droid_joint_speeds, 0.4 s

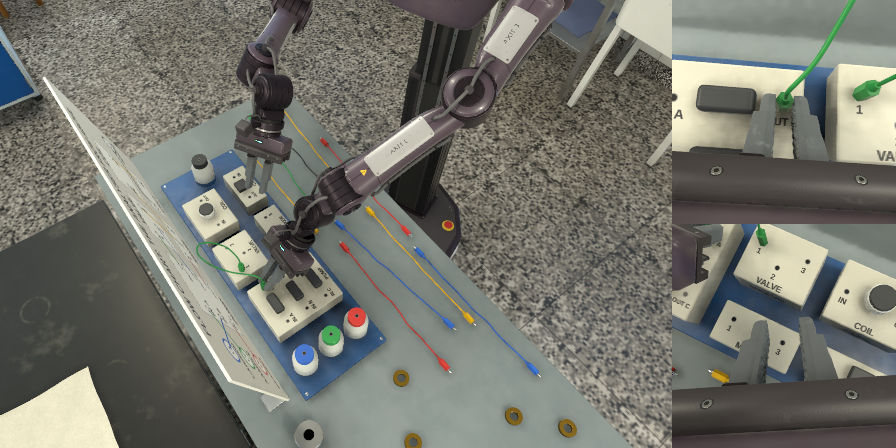R joints 16 21 -21 99 -43 -65 60, 575 -136 181, 55 9 -83, 17 -99 0, 24. L joints 59 -2 -86 29 -22 -17 81, 715 -14 78, 60 -22 -77, -35 -94 0, 12. Torso joints 920. Base. Camera 1013 349 1046, -44 -28 -85, -55 84 1

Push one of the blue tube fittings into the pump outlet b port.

[0.00, 0.00, 0.00, 0.00, 0.00, 0.00, 0.00, 0.78, 0.02, 0.03, 0.02, 0.07, -0.03, -0.03, 0.01, 1.00, -0.001, 0.000, 0.000, 0.000]
